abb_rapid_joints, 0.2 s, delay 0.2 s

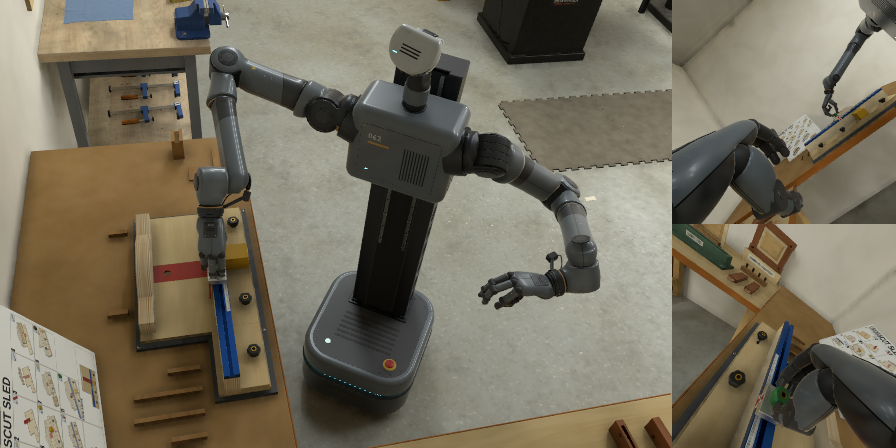R joints 16 104 -30 128 81 -33 18, 516 -321 144, 2 1 -100, 90 44 2, 19, tips 16 30 123, 25 66 124, 6 64 123, -13 42 58. L joints -36 45 45 127 133 -69 -61, 368 343 206, 38 -55 -74, -43 61 -67, 49, tips 17 -14 123, 27 -79 124, 6 -79 124, -13 -40 67. Torso joints 651. Base. Camera 1444 260 1454, -66 -20 -72, -37 92 8
T_ROB_R: MoveAbsJ [16.4,103.7,-30.4,127.6,80.7,-33.2,18.3], vmax, fine, tool0;
T_ROB_R: g_MoveTo 18.9;
T_ROB_R: Set_thumb [15.6,29.9,122.8];
T_ROB_R: Set_index [25.3,66.4,124.4];
T_ROB_R: Set_middle [5.6,64.3,123.4];
T_ROB_R: Set_ring [-13.4,41.6,57.9];
T_ROB_L: MoveAbsJ [-36.4,45.1,45.2,127.3,132.5,-68.9,-61.5], vmax, fine, tool0;
T_ROB_L: g_MoveTo 48.6;
T_ROB_L: Set_thumb [17.0,-14.2,123.4];
T_ROB_L: Set_index [26.5,-79.5,124.5];
T_ROB_L: Set_middle [5.6,-79.1,124.2];
T_ROB_L: Set_ring [-13.1,-40.4,66.9];
Set_torso [651.2];
Set_base [0.0,0.0,0.0];

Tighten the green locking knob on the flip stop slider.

T_ROB_R: MoveAbsJ [18.1,97.6,-34.7,133.9,44.6,-54.9,74.0], vmax, fine, tool0;
T_ROB_R: g_MoveTo 4.2;
T_ROB_R: Set_thumb [20.5,57.9,111.6];
T_ROB_R: Set_index [24.3,49.8,119.2];
T_ROB_R: Set_middle [5.6,52.2,118.4];
T_ROB_R: Set_ring [-13.3,42.1,56.9];
T_ROB_L: MoveAbsJ [-36.3,45.2,45.3,127.2,132.6,-68.9,-61.4], vmax, fine, tool0;
T_ROB_L: g_MoveTo 48.7;
T_ROB_L: Set_thumb [17.0,-14.1,123.4];
T_ROB_L: Set_index [26.2,-78.9,124.5];
T_ROB_L: Set_middle [5.6,-79.0,124.1];
T_ROB_L: Set_ring [-13.1,-40.4,67.0];
Set_torso [650.1];
